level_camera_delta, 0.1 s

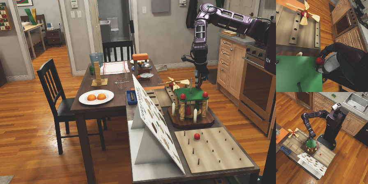R 292 452 1081, -13 97 -23, 48 26 84, 33, tips 13 16 105, 20 62 105, 6 62 105, -8 34 55, -17 32 50. Base. Camera 617, -2 40 91, 100 5 0

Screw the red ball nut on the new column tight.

R500500500500500500491t500504500i500497500m500496500r500500500l500500499 B500500500
